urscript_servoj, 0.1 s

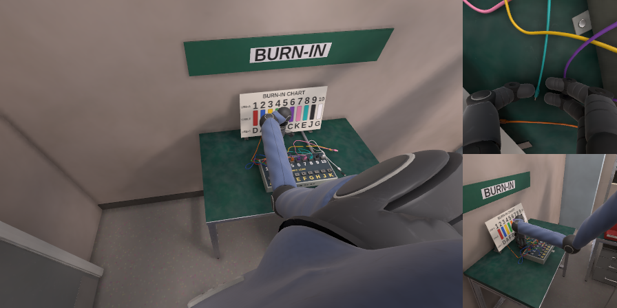R joints 21 17 28 69 61 -97 141, 658 -734 3, 4 2 -100, -58 82 -1, 17, tips 0 -20 158, 15 19 160, -15 19 160. Torso joints 942. Base. Head -35 50. Camera 119 -53 953, 52 -36 -77, -57 -82 0
servoj([0.3583, 0.2948, 0.4904, 1.2096, 1.0723, -1.6982, 2.4673])
rq_move(227)
set_thumb([0.000, -0.020, 0.158])
set_index([0.015, 0.019, 0.160])
set_middle([-0.015, 0.019, 0.160])
set_torso([0.942])
set_base([0.000, 0.000, 0.0000])
set_head([-0.6096, 0.8739])

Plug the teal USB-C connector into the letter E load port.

servoj([0.3591, 0.2928, 0.4931, 1.2076, 1.0719, -1.6941, 2.4664])
rq_move(238)
set_thumb([0.000, -0.015, 0.158])
set_index([0.015, 0.014, 0.160])
set_middle([-0.015, 0.014, 0.160])
set_base([0.000, 0.000, 0.0001])
set_head([-0.6075, 0.8730])
